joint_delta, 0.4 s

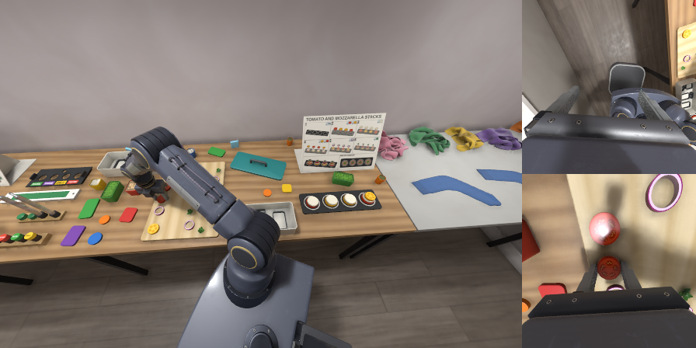R joints 6 61 -13 65 -10 51 63, 595 -309 790, 0 0 -100, -93 -36 0, 43. L joints 68 -14 65 81 -8 103 -5, 335 271 1249, 0 0 -100, 0 -100 0, 110. Torso joints 517. Base. Head -70 52. Camera -2 -71 1523, 21 -58 -79, -94 -34 0

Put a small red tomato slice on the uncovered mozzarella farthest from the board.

R492430494565497503492499 L499499499500501500499500 B500500500 E501500
